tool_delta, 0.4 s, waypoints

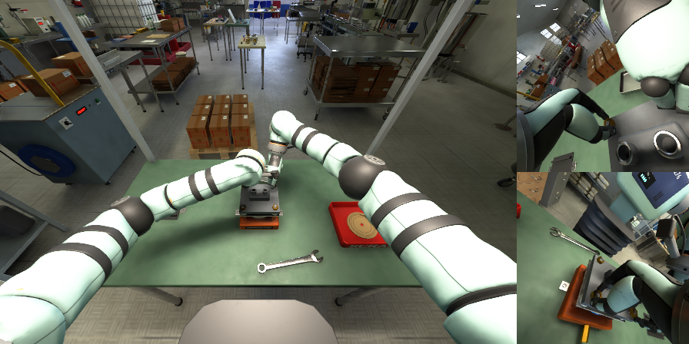R 56 474 388, 0 100 0, -34 0 -94, 5, tips 12 27 104, 13 52 105, 6 38 53. L -49 475 390, 0 100 0, 37 0 -93, 6, tips 13 -26 104, 13 -51 105, 6 -38 52. Base. Head 0 42. Camera 599, 0 73 69, 100 0 0

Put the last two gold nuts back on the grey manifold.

R502502501500500576495t501508498i502491498m500500500 L501500501500499573494t501491498i501508497m500500501 B500500500
